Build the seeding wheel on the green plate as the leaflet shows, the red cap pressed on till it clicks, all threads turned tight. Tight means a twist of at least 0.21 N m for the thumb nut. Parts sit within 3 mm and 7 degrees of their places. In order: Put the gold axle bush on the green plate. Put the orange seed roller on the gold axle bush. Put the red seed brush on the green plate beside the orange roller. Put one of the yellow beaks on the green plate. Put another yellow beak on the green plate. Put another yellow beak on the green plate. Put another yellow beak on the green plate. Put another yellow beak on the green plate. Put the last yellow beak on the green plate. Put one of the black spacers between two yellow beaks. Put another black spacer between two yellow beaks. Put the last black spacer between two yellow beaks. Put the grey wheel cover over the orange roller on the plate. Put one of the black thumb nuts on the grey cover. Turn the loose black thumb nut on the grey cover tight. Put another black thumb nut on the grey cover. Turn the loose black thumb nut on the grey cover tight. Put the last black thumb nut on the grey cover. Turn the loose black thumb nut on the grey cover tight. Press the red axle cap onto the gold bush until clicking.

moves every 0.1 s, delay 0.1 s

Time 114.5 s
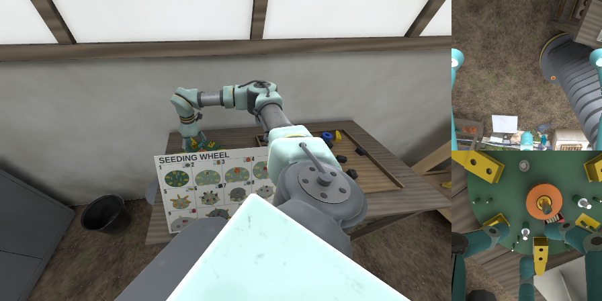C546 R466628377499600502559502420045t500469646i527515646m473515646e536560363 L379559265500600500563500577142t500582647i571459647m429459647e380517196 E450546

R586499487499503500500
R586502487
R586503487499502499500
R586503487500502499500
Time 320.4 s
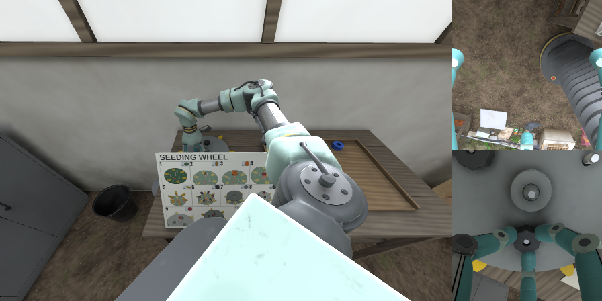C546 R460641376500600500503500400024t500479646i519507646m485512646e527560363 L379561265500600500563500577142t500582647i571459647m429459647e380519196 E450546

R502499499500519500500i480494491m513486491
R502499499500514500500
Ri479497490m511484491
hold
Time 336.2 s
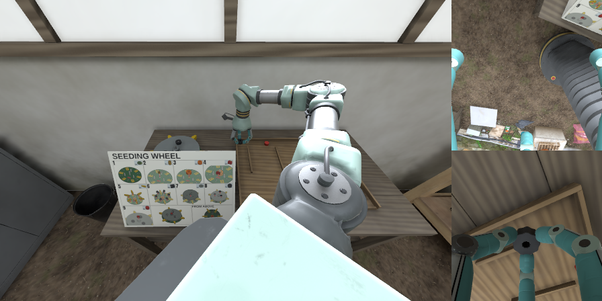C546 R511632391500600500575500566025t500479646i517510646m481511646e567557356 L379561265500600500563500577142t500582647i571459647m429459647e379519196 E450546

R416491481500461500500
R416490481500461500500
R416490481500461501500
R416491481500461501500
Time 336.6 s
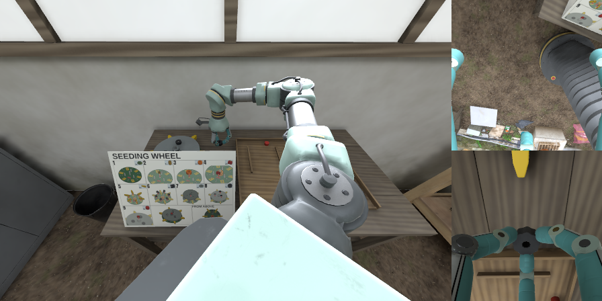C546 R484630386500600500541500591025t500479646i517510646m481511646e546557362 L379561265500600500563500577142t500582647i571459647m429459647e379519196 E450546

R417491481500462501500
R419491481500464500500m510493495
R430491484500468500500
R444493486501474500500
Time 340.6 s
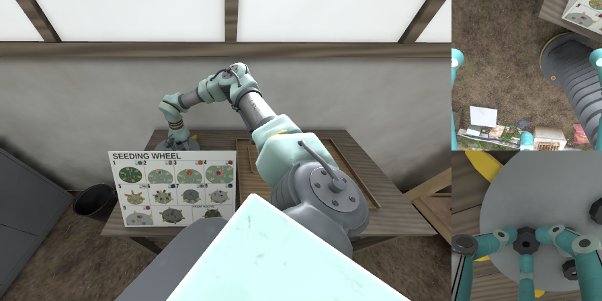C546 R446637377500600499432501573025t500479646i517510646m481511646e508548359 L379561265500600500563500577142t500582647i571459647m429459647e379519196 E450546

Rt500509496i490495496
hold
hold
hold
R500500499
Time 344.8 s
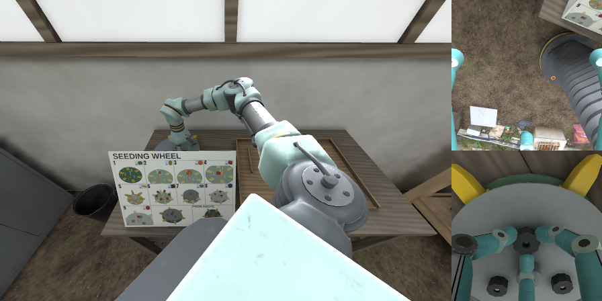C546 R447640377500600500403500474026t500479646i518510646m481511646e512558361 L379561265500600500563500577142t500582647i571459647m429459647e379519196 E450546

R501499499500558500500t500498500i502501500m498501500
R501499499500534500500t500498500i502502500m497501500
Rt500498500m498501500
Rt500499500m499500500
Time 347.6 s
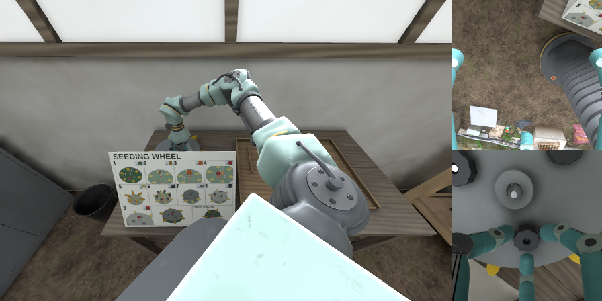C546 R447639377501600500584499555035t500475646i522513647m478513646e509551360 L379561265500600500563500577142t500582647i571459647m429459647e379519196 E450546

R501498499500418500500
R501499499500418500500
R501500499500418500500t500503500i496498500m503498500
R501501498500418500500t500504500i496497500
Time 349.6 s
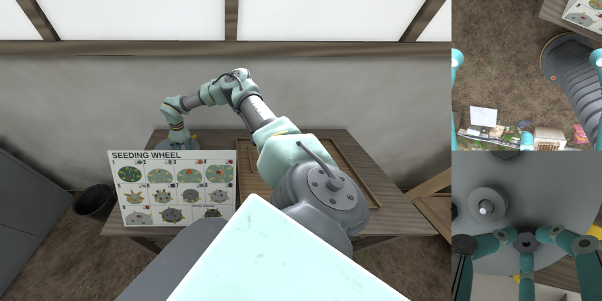C546 R447639377500600499593500463025t500479646i517510647m482511646e510552360 L379560265500600500563500577142t500582647i571459647m429459647e380518196 E450546

R500498498500581500500
R500498499500581500500
R500498499500581500500m509493495
R500498499500581500500e497503499
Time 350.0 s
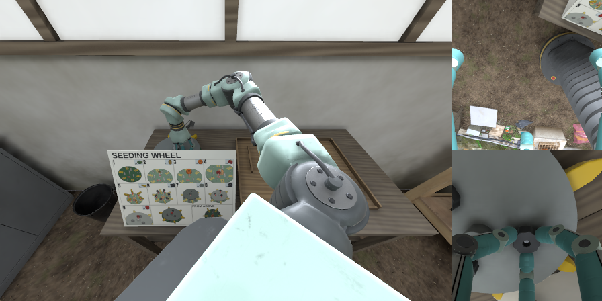C546 R447639377500600499531499405025t500479646i517510647m482511646e511554360 L379560265500600500563500577142t500582647i571459647m429459647e380518196 E450546

R500498499500581500500
R500498499500581500500
R501499499500581500500
R501498499500581500500
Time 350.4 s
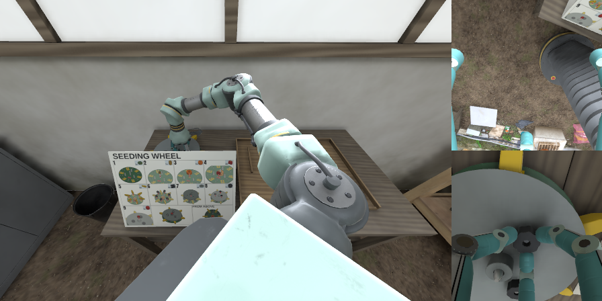C546 R447640377499600500446499416025t500479646i517510647m482510646e511556360 L379561265500600500563500577142t500582647i571459647m429459647e379519196 E450546

R501498499500581500500t500506498i492496497m506495497
R501498499500581500500t500502499i497499499m502498499
R501498499500577500500t500499500i501500500m499500500
R501499499500557500500t500498500i502501500m498501500
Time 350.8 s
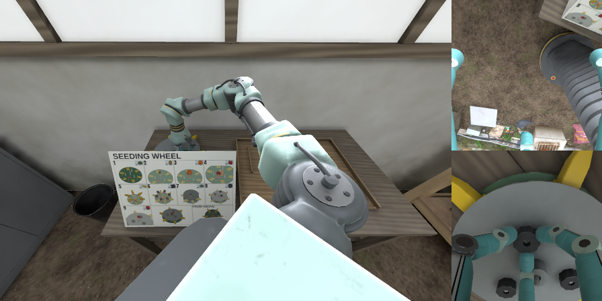C546 R447640377499600500401499488026t500479646i518510647m481511646e512558361 L379561265500600500563500577142t500582647i571459647m429459647e379519196 E450546

R501499499500533500500t500497500i502502500m497501500
hold
hold
Rm500500499
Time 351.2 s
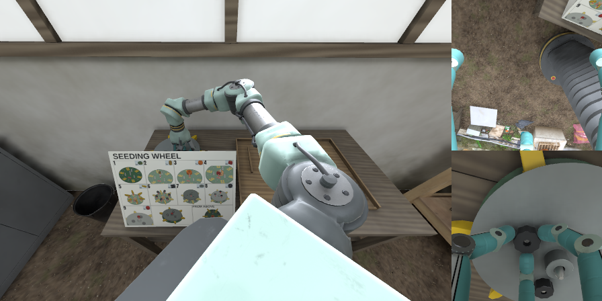C546 R447640378499600500404499526032t500476646i521512647m479512646e513559361 L379561265500600500563500577142t500582647i571459647m429459647e379519196 E450546

Ri502501500m501500500
R500498498500496500500m500501500
R500497498500475500500m499501501
R500496498500451500500t500499500
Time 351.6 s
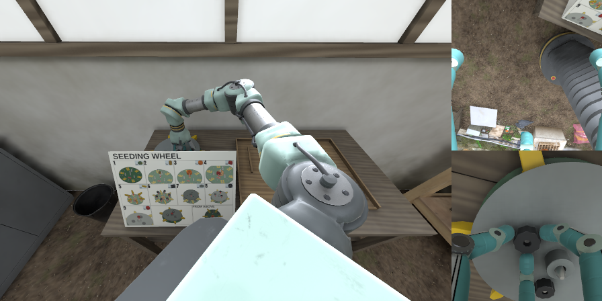C546 R447640377499600500402499521034t500475646i522513647m479512646e512559361 L379561265500600500563500577142t500582647i571459647m429459647e379519196 E450546

R501495499500432500500
R501496499500423500500
R501496499500420500500
R501497499501418500500e492491499
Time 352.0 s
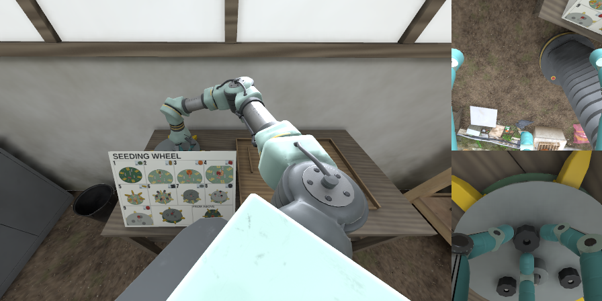C546 R447639378500600500415499447035t500474646i522513647m478513647e512557361 L379561265500600500563500577142t500582647i571459647m429459647e379519196 E450546

R501498499500418500500
R500498499500418500500
R500498499500418500500
R500498498500418500500
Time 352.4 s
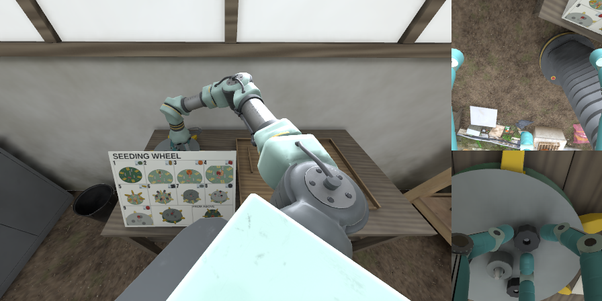C546 R447639377500600499489499401035t500474647i522513647m478513647e511554360 L379561265500600500563500577142t500582647i571459647m429459647e379519196 E450546

R501498499500417500500
R501498498500418500500
R501499499500418500500
R501499499500418500500
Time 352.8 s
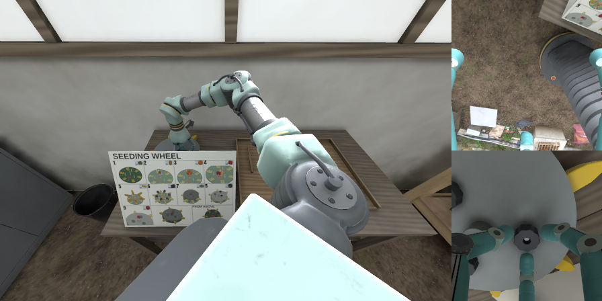C546 R447639377500600499571499429035t500474647i522513647m478513647e510553360 L379561265500600500563500577142t500582647i571459647m429459647e379519196 E450546

R501498499500418500500
R501498499500418500500
R501498498500418500500
R500498498500418500500
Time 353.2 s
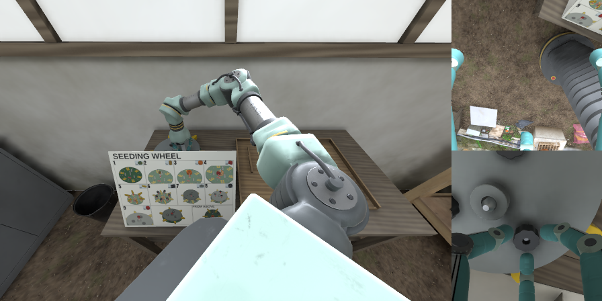C546 R447639378501600500600499500035t500474647i522513647m478513647e509552360 L379561265500600500563500577142t500582647i571459647m429459647e379519196 E450546

R500498499500417500500
R501499499500417500500
R501499499499418500500
R501499499499418500500
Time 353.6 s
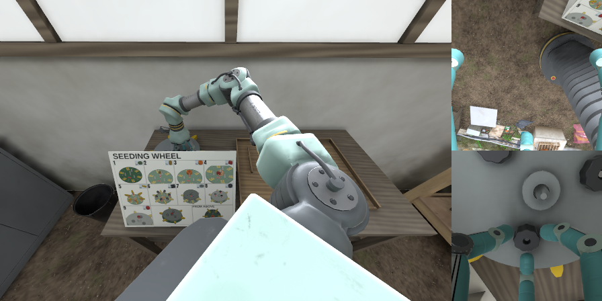C546 R447639377501600500553499585035t500474647i522513647m478513647e509551360 L379561265500600500563500577142t500582647i571459647m429459647e379519196 E450546

R501499499500418500500
R501500499500418500500t500504500i495497499m504498500
R501501498500418500500t500505500m504497500
R501501499500426500500t500505500i495497500m504497500
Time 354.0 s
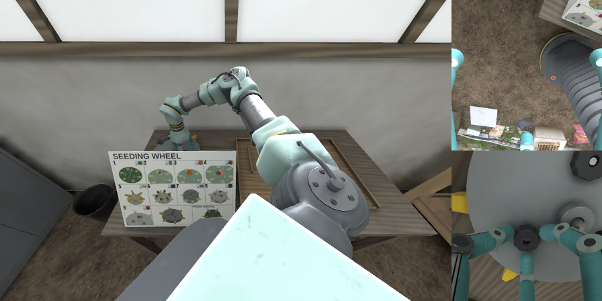C546 R447640377500600500467500595029t500477647i520512647m480511647e509550360 L379561265500600500563500577142t500582647i571459647m429459647e379519196 E450546

R500501499500467500500t500505500i500499500m505497500
R500500499500515500500t500502499i497498498m504498498e493500498
R501499499500554500500t500505497i493495496m508497496
R500499499500573500500t500508496i488493494m511494494
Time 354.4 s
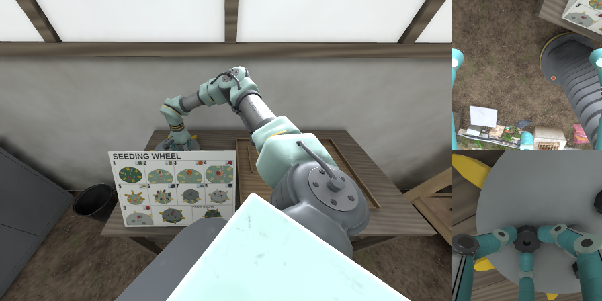C546 R447640378500600500458500591026t500479646i519510646m482511647e508550360 L379561265500600500563500577142t500582647i571459647m429459647e379519196 E450546

R500499498500580500500t500505498i492496497m507496497
R500499498500582500500t500506498i491497497
R501498498501582500500i492497497m507496497
R501499499501582500500i491496496m508495496
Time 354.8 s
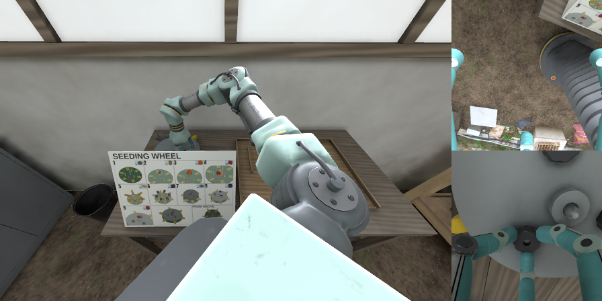C546 R447640377500600500543500590025t500479646i519510646m483511646e508551360 L379561265500600500563500577142t500582647i571459647m429459647e379519196 E450546

R501499499501582500500t500507497i490495495m509494495
R501499499500582500500i489495495m510493495
R501499499500582500500
R501499499500583500500
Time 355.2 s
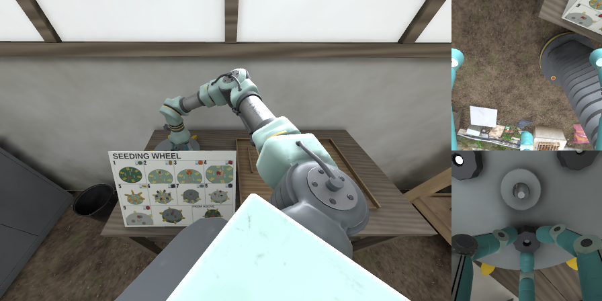C546 R447640377501600500597500523025t500479646i518510646m483510646e509552360 L379561265500600500563500577142t500582647i571459647m429459647e379519196 E450546

R501498499500583500500
R501498499501583500500
R501499499500582500500
R501499499500582500500e497505500
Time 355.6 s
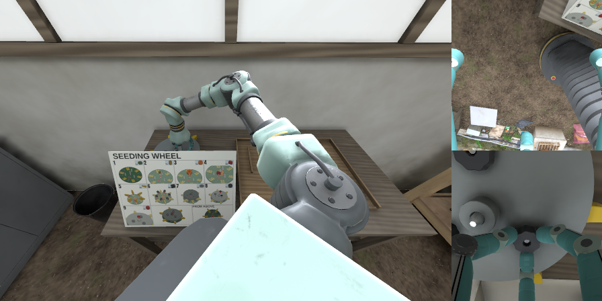C546 R447640377500600499579500438025t500479646i518510646m483510646e510554360 L379561265500600500563500577142t500582647i571459647m429459647e379519196 E450546

R501499499500582500500
R501498499500582500500
R501499499500582500500
R501499499500582500500
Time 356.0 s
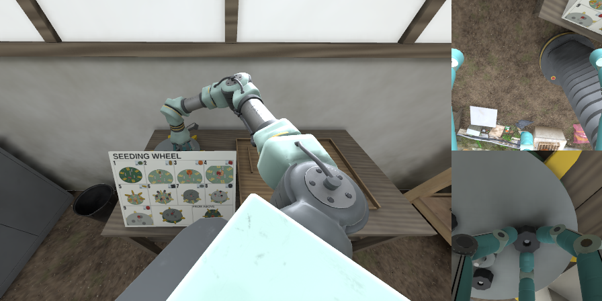C546 R447641378499600499501499400025t500479646i518510646m483510646e511555360 L379561265500600500563500577142t500582647i571459647m429459647e379519196 E450546

R501499498500583500500
R501498498500583500500
R501499498500583500500
R501499498500582500500t500506498i492496497m507495497e497504499
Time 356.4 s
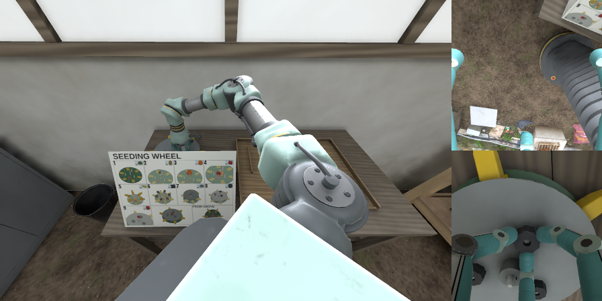C546 R447641377499600500422499437025t500479646i518510646m482510646e512557360 L379561265500600500563500577142t500582647i571459647m429459647e379519196 E450546

R501499498500582500500t500502499i497499499m503498499
R501498498500578500500t500499500i501500500m499500500
R501499498500558500500t500498500i502501500m498501500
R501499499t500497500i502502500
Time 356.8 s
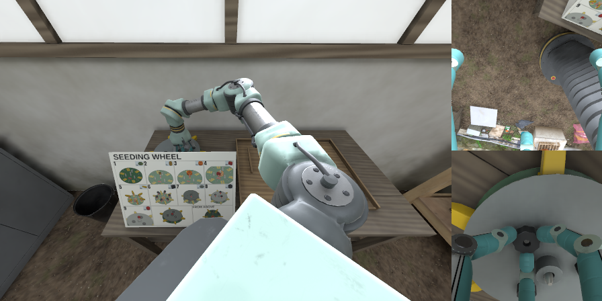C546 R447641377500600500401500515028t500478646i520511646m481511647e512559361 L379562265500600500563500577142t500582647i571459647m429459647e379520196 E450546

Rt500498500
Ri501501500
R501498499500501500500
hold
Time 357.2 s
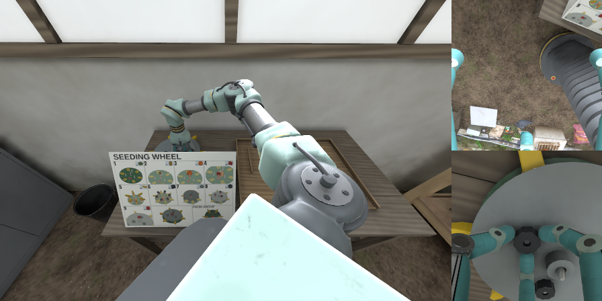C546 R447641377500600500404500527032t500476646i521512646m480512647e512559361 L379562265500600500563500577142t500582647i571459647m429459647e379520196 E450546

R501498499500496500500
R500497499500475500500
R500496499500451500500
R500495498500432500500
R501495498500423500500m499501500
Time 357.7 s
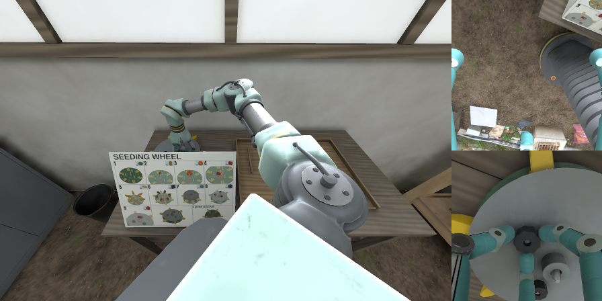C546 R447641377500600500400500497032t500476646i521512646m480512647e512558360 L379562265500600500563500577142t500582647i571459647m429459647e379520196 E450546

R501496499500419500500t500499500i501500500m498501500
R501497499500418500500
R500498499500418500500
R501499499500418500500
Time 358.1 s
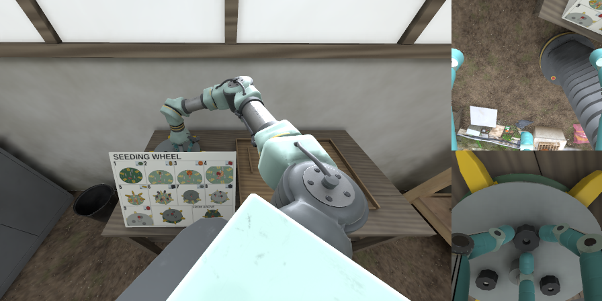C546 R447640377500600500438500422034t500475646i522512646m478512647e511556360 L379562265500600500563500577142t500582647i571459647m429459647e379520196 E450546

R500498499500418500500
R501498499500418500500
R500498498500418500500
R501499498500418500500
